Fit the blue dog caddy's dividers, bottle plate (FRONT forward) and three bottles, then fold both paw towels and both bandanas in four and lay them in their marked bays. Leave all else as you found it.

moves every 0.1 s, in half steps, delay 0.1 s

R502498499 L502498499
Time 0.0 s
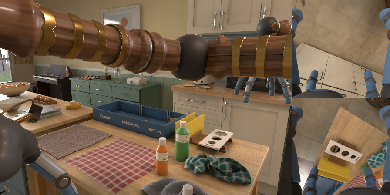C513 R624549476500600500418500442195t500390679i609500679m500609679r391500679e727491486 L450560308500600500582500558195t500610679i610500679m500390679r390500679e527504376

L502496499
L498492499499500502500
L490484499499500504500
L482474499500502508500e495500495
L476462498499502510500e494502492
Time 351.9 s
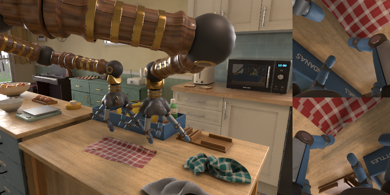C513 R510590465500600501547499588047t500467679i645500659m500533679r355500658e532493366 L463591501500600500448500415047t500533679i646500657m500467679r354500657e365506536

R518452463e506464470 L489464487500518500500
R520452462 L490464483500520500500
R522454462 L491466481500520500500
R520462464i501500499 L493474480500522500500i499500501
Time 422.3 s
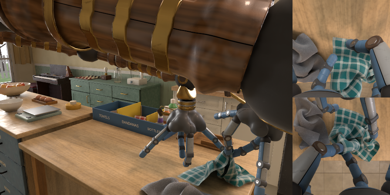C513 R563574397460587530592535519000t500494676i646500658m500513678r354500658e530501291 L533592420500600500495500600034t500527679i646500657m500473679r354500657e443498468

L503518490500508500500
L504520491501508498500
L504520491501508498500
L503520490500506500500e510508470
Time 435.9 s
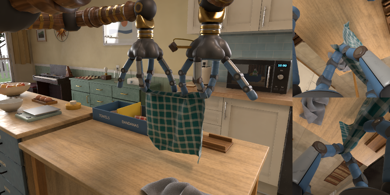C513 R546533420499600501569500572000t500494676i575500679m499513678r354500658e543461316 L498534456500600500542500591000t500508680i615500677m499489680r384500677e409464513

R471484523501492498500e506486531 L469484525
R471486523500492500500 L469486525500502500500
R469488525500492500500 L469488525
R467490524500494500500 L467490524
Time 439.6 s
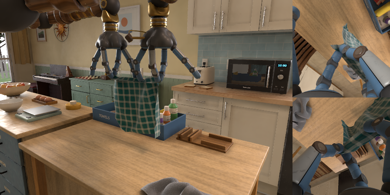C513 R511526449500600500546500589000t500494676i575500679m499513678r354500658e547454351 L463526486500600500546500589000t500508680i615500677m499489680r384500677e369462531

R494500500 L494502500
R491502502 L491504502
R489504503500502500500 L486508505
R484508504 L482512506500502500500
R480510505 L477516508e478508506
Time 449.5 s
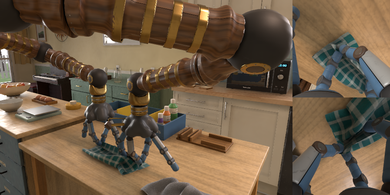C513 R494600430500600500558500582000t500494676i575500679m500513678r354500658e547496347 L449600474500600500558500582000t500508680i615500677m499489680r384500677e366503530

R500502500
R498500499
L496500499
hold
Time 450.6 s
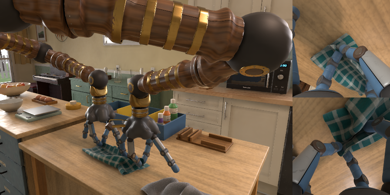C513 R495601431500600500558500582009t500489678i575500679m500518679r354500658e547497348 L450601474500600500558500582000t500508680i615500677m499489680r384500677e366503530

Rm500507500
Rm500507500
Rm500507500
Rm500507500
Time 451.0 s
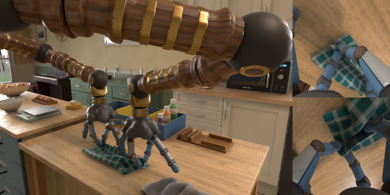C513 R495601431500600500558500582019t500488679i575500679m500526678r354500658e547497348 L450601474500600500558500582000t500508680i615500677m499489680r384500677e366503530

Rm500508500
Rm500507501
hold
hold
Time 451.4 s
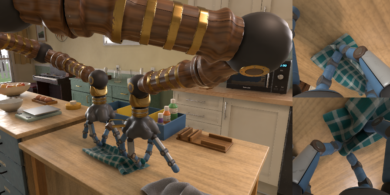C513 R495601431500600500558500582027t500488679i575500679m500534679r354500658e547497348 L450601474500600500558500582000t500508680i615500677m499489680r384500677e366503530

Rm500501500 Lt500489492m501519488
Lt500509501m501497500
hold
Lt500509500m501497499
Lt500509500m501498500
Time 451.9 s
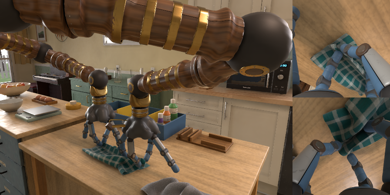C513 R495601431500600500558500582028t500488679i575500679m500535679r354500658e547497348 L450601474500600500558500582007t500515680i615500677m500488680r384500677e366503530

Lt500509500
Lt500510499
Lt500510499
Lt500510499
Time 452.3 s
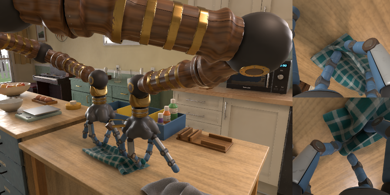C513 R495601431500600500558500582028t500488679i575500679m500535679r354500658e547497348 L450601474500600500558500582019t500526679i615500677m500487679r384500677e366503530

hold
Lt500504500
hold
hold
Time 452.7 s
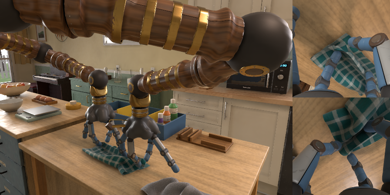C513 R495601431500600500558500582028t500488679i575500679m500535679r354500658e547497348 L450601474500600500558500582028t500535679i615500677m500487679r384500677e366503530

hold
R499498502 L499500502
R503500505 L500500506
R505500505e502492509 L502500509
R507500506e502492507 L502500509
R509500506 L501500511
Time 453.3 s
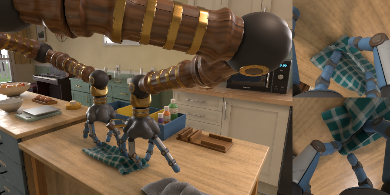C513 R496601432500600500558500582028t500488679i575500679m500535679r354500658e547496349 L450602476500600500558500582028t500535679i615500677m500487679r384500677e366503530

R506500508 L503500511
R506500508 L503500511
R508500508 L503500511
R508500508 L503500511
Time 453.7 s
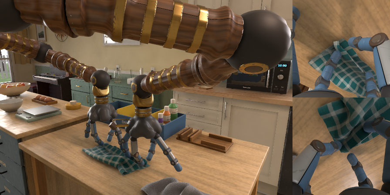C513 R498602434500600500558500582028t500488679i575500679m500535679r354500658e547496349 L451602478500600500558500582028t500535679i615500677m500487679r384500677e365503530

R506498508 L503500511
R507498506 L503498511
R509498506 L503498511
R508498508 L503498511
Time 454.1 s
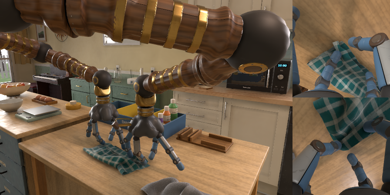C513 R500602436500600500558500582028t500488679i575500679m500535679r354500658e547496350 L453602481500600500558500582028t500535679i615500677m500487679r384500677e365503530

R506498508 L503498511
R506498508 L503498511
R508498508 L503498511
R508494508 L504494509e504492501
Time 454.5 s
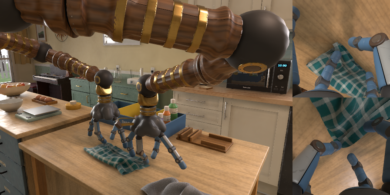C513 R502602437500600500558500582028t500488679i575500679m500535679r354500658e547496351 L454602483500600500558500582028t500535679i615500677m500487679r384500677e365503530

R511484507 L501484511e501486502
R513474506 L499476512501498498500e499482504
R514468504 L497470512500496500500e495484505
R512464501 L496466509500496500500
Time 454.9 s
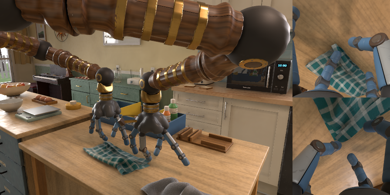C513 R505598439500600500558500582028t500488679i575500679m500535679r354500658e548492350 L455598486500600500557500582028t500535679i615500677m500487679r384500677e364499531

R514462502 L496462507
R515464500 L496462507500498500500
R513464497e503472497 L494464507500496500500
R514464495 L492464506500494500500
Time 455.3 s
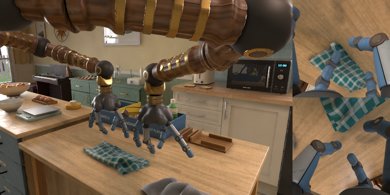C513 R509590439500600500558500582028t500488679i575500679m500535679r354500658e549487348 L454590488500600500555500584028t500535679i615500677m500487679r384500677e362495532

R514462493500502500500 L489462503500486500500
R515460490500504500500 L487462501500476500500
R517460484500506500500 L486462498500470500500e491484504
R518462480500508500500 L483462495499468502500
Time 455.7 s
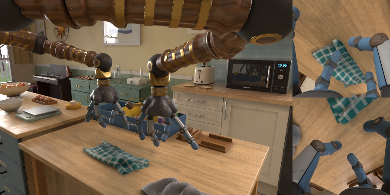C513 R512583438500600500559500581028t500488679i575500679m500535679r354500658e549482345 L453583489501600500546500589028t500535679i615500677m500487679r384500677e360492533

R518462480500508500500 L483462493499468502500
R516462479498506499500 L483462493500468500500
R516462479498506499500e499470481 L483462495500468500500e494494500
R516462479500506500500 L481462495500468500500e489484503
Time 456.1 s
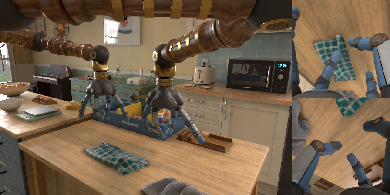C513 R517574433500600500564500577028t500488679i575500679m500535679r354500658e549475336 L449574487500600500519500598028t500535679i615500677m500487679r384500677e356489534

R513464481500506500500 L481466495500470500500
R513470483 L485472494500476500500
R507480489500504500500 L490480497498484501500
R503486495 L494488498498490501500
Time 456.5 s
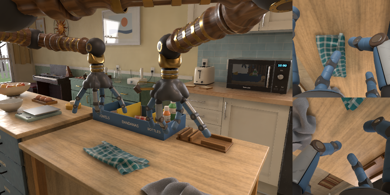C513 R521567429500600500567500575028t500488679i575500679m500535679r354500658e548471331 L446567486501600500499500600028t500535679i615500677m500487679r384500677e354486534

L496494499500496500500
hold
hold
L496498499500500500500
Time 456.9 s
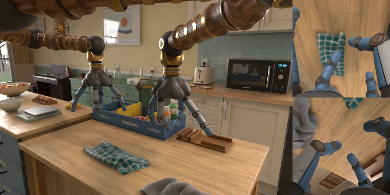C513 R521566429500600500567500574028t500488679i575500679m500535679r354500658e548471331 L446566486500600500496500600028t500535679i615500677m500487679r384500677e354486535

Lt500490500i507500495m500493501r504500501
Li508500495r508500503
R498498499 Li509500495m500493501r516500506
Li511500493m500493501r516500505
Li510500493m500493500r516500505
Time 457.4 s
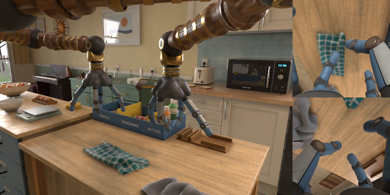C513 R521566429500600500567500574028t500488679i575500679m500535679r354500658e548471331 L446566486500600500495500600025t500525679i624500672m500480680r395500681e354486535

Li509500494r517500504
Li510500493m500498499r517500503
Li508500494r517500502
Lr517500502
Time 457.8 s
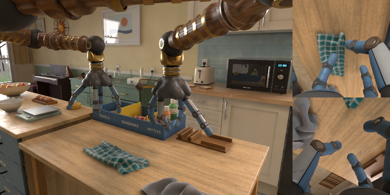C513 R521566429500600500567500574028t500488679i575500679m500535679r354500658e548471331 L446566486500600500496500600030t500525679i635500664m500475680r415500686e354486535

Lr517500501
Lr517500500
Lr517500499
Lr517500499
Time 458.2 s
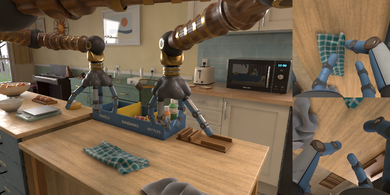C513 R521566429500600500567500574028t500488679i575500679m500535679r354500658e548471331 L446566486500600500496500600030t500525679i639500661m500476679r436500687e354486535

Rt500491500i487500500m500493501 Lr516500498
Ri493500503 Lr516500497
Rt500491499i494500503m500493500 Lr516500496
Rt500494500i485500498m500494499 Lr516500496
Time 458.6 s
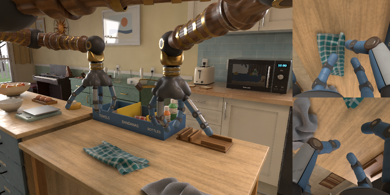C513 R521566429500600500567500574030t500480679i567500680m500530680r354500658e548471331 L446566486500600500496500600030t500525679i639500661m500476679r455500684e354486535

Ri484500498 Lr516500495
Ri484500498 Lr515500494
Ri486500497 Lr515500494
Ri486500497 Lr514500493
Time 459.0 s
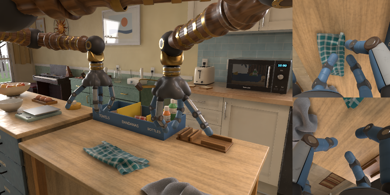C513 R521566429500600500567500574030t500475679i551500679m500525679r354500658e548471331 L446566486500600500496500600030t500525679i639500661m500476679r474500678e354486535

Ri487500497 Lr514500492
Ri488500497 Lr514500492
Ri489500497 Lr513500491
Ri489500497 Lr513500491
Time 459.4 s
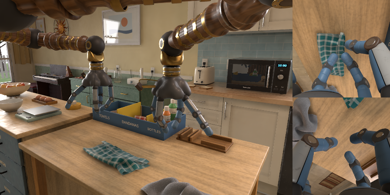C513 R521566429500600500567500574030t500475679i536500675m500525679r354500658e548471331 L446566486500600500496500600030t500525679i639500661m500476679r491500669e354486535

Ri490500497 Lr512500491
R496498499i490500497 Lr511500492
R494500498i490500497 L498502499500502500500r510500493
R490502499i490500497 L499504498500504500500r509500493
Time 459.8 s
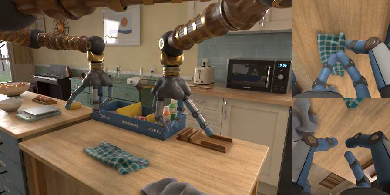C513 R521566429500600500567500574030t500475679i523500672m500525679r354500658e548471331 L446566486500600500496500600030t500525679i639500661m500476679r505500659e354486534

R482506504i490500497 L498506493500510500500r509500493
R478510505i490500496 L499510489500514500500r508500493
R474512505i490500496 L502512486500518500500
R471512507i490500495 L502514484500520500500
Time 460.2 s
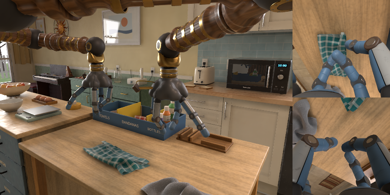C513 R518568429500600500567500574030t500475679i512500668m500525679r354500658e548473333 L446568485500600500504500600030t500525679i639500661m500476679r515500651e356487534

R469514506i490500495 L500516484500520500500
R467516506i490500494e503512528 L500516485499520498500
R467514506i491500494e503508530 L502514486499522498500
R467514506498500499500i491500494 L502514486500522500500
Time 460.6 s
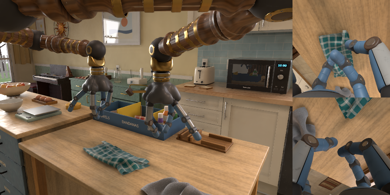C513 R511572431500600500567500574030t500475679i500500662m500525679r354500658e549475338 L447572482500600499520501598030t500525679i639500661m500476679r517500650e358489534

R469514506i491500494 L500516485500520500500
R470514504i491500494 L500516485500520500500
R469514506i492500494 L502514486500522500500
R469514506i492500494 L502514486500522500500
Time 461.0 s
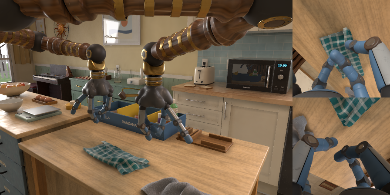C513 R505575432500600499567500574030t500475679i489500655m500525679r354500658e549478343 L448576478500600499536501593030t500525679i639500661m500476679r517500649e361490533

R467514506 L502514486500520500500e513500499
R467514506 L502514486500520500500
R470516504 L501514488500520500500
R472516505 L501514488499522498500
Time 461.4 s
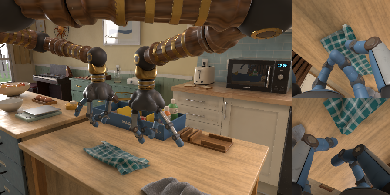C513 R499579434500600499567501574030t500475679i483500650m500525679r354500658e549482348 L449579476499600499550501586030t500525679i639500661m500476679r517500649e364491532

R471516507499500502500 L501516488499522498500
R474516505e498516524 L501516488500520500500
R478518505e498512522 L501516490500518500500
R481518503 L501516490500514500500
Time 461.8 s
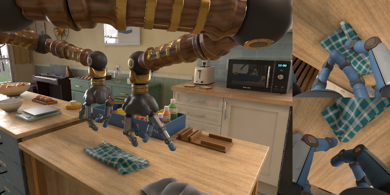C513 R493583435499600499567501574030t500475679i483500650m500525679r354500658e549485352 L450583473499600499564501577030t500525679i639500661m500476679r517500649e366492532

R483516502 L501516490500508500500
R485514502 L501518490
R489516503 L500520492
R491518504 L502520492
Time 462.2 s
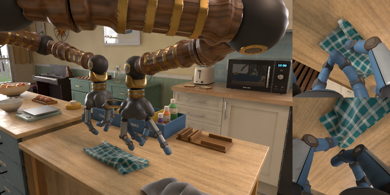C513 R490587436499600499567501574030t500475679i483500650m500525679r354500658e548489355 L450587471499600499568502574030t500525679i639500661m500476679r517500649e368495531

R491520502 L502518494
R492520500 L501520496
R494520500 L501522496
R496520501 L499520496
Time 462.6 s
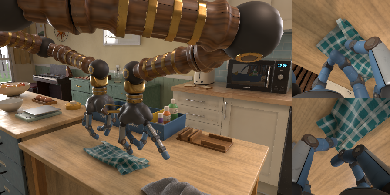C513 R489591436499600499567501574030t500475679i483500650m500525679r354500658e548493356 L451592470499600499568502574030t500525679i639500661m500476679r517500649e370498530

R496518501 L499516498
R496514501 L501514498
R496510501 L501512498
R496504501e500500508 L499506498e504500499
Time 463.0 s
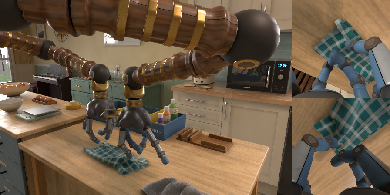C513 R489595437499600499567501574030t500475679i483500650m500525679r354500658e547495357 L452596470499600499568501574030t500525679i639500661m500476679r517500649e370500529

hold
R496498499
L498500499
hold
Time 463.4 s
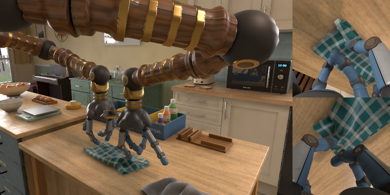C513 R488596437499600499567501574030t500475679i483500650m500525679r354500658e547495357 L452596469499600499568501574030t500525679i639500661m500476679r517500649e371500529

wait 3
R498502499
R498504499 L498502499
R498506499 L498508499
R498510499 L498512499
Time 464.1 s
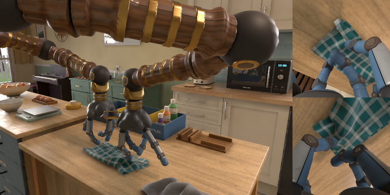C513 R488597437499600499567501574030t500475679i483500650m500525679r354500658e547495357 L452597470499600499567501574030t500525679i639500661m500476679r517500649e371500529

R500514500 L498514499
R500514500 L496514499
R499514502 L496514499
R499514502 L498514499
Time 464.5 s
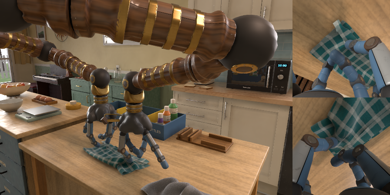C513 R489600437499600499567501574030t500475679i483500650m500525679r354500658e547498358 L452600469499600499568501574030t500525679i639500661m500476679r517500649e371502529

R498510499 L498510499
R498506499 L498508499
R498506499 L498506499
R496506499 L498506499
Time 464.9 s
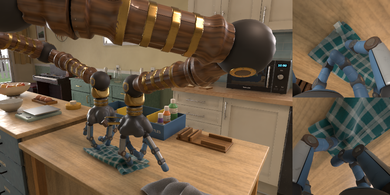C513 R489602437499600499567501574030t500475679i483500650m500525679r354500658e547499358 L452602470499600499567501574030t500525679i639500661m500476679r517500649e371503528

R496504499 L498504499
R498504499 L496504499
hold
hold
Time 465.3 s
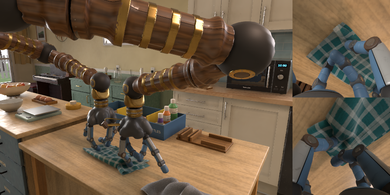C513 R489604437499600499567501574029t500475679i483500650m500524679r354500658e546500358 L452604470499600499568501574029t500524679i639500661m500476679r517500649e371504528

R498502499 L498502499
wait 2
Rm500507500
hold
Rm500507500
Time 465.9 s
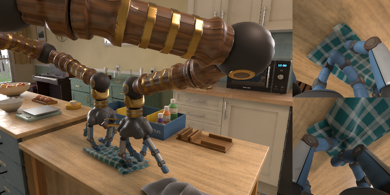C513 R489604437499600499567501574032t500476679i483500650m500527678r354500658e546500358 L452604470499600499568501574028t500524679i639500661m500476679r517500649e371504528

Rm500510502
Rm500511502
Rm500511502
Rm500512502
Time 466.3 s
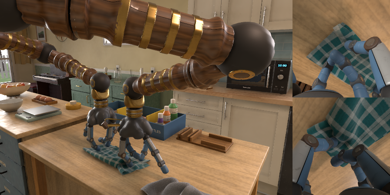C513 R489604437499600499567501574039t500476679i483500650m500534678r354500658e546500358 L452604470499600499568501574028t500524679i639500661m500476679r517500649e371504528

Rm500512503
Rm500513503
Rm500513503
Rm500513503
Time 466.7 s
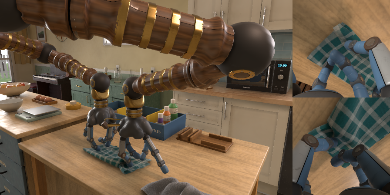C513 R489604437499600499567501574046t500476679i483500650m500541679r354500658e546500358 L452604470499600499568501574028t500524679i639500661m500476679r517500649e371504528

Rm500513502
Rm500513502
Rm500513502 Lt500509498
Rm500514502 Lt500512500
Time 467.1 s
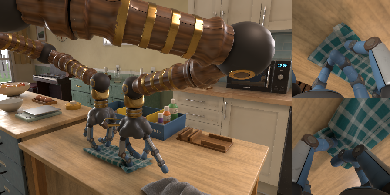C513 R489603437500600499567501574053t500476679i483500650m500549679r354500658e546500357 L452604470499600499568501574030t500525678i639500661m500476679r517500649e371504528

Rm500514502 Lt500515502
Rm500514502 Lt500519503
Rm500514501 Lt500520503
Rm500514501 Lt500520503
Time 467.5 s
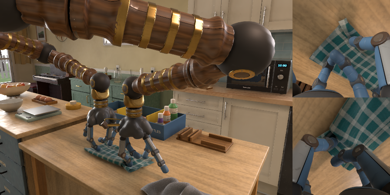C513 R489603437500600500567500574062t500476679i483500650m500557680r354500658e546500357 L452604470500600499568501574048t500544679i639500661m500476679r517500649e371504528

Rm500514501 Lt500521502
Rm500514500 Lt500521501
Rm500514500 Lt500520500
Rm500514500 Lt500520499
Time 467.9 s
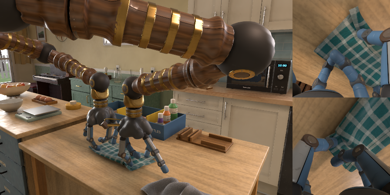C513 R489603437500600500567500574073t500476679i483500650m500569679r354500658e546500357 L452603470500600500568500574069t500565680i639500661m500476679r517500649e371504528

Rm500511500 Lt500515499
hold
hold
hold
